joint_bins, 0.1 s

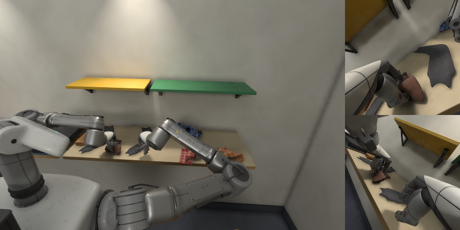R joints 46 72 -22 132 -116 65 -142, 523 -174 63, 30 16 -94, 82 46 34, 31, tips 15 27 134, 24 74 135, 6 75 135, -11 75 131. L joints 90 40 -69 119 -135 100 -84, 572 11 26, 29 2 -96, -95 -6 -29, 15, tips 16 -33 134, 25 -65 136, 6 -64 135, -11 -59 131. Torso joints 495. Base. Camera -238 -360 622, 91 4 -42, 5 -100 2

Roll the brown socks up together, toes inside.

128 128 128 128 128 128 128 77 128 128 128 128 128 128 128 128 128 128 128 128 132 128 126 130 132 129 133 26 128 128 128 128 128 128 128 128 128 128 128 128 128 128 128 128
